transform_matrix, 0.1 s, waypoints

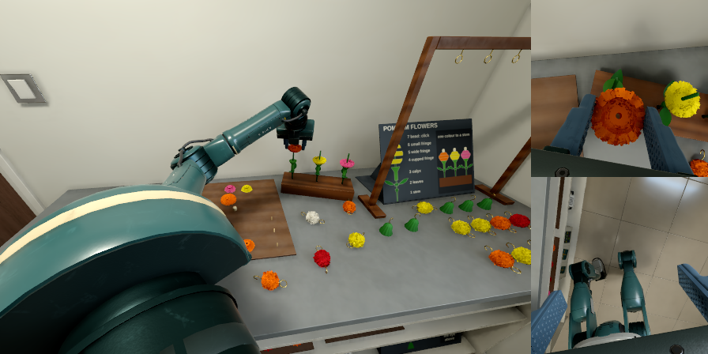R 388 -151 374, 0 0 -100, 0 -100 0, 110. L 546 547 213, 43 38 -82, 68 -74 1, 47. Base. Head 55 32. Camera 81 73 497, 49 69 -54, 82 -58 0
right matrix: 1.000 0.000 0.000 0.388 0.000 -1.000 -0.001 -0.151 0.000 0.001 -1.000 0.374; gripper: 0.110
left matrix: 0.596 0.678 0.431 0.546 0.559 -0.735 0.383 0.547 0.577 0.013 -0.817 0.213; gripper: 0.047
base: 0.000 0.000 0.000
head: 0.955 0.565

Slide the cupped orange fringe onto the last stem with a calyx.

right matrix: 1.000 0.000 0.000 0.388 0.000 -1.000 -0.001 -0.151 0.000 0.001 -1.000 0.373
left matrix: 0.590 0.686 0.427 0.552 0.569 -0.728 0.383 0.553 0.573 0.017 -0.819 0.213; gripper: 0.045
head: 0.942 0.560
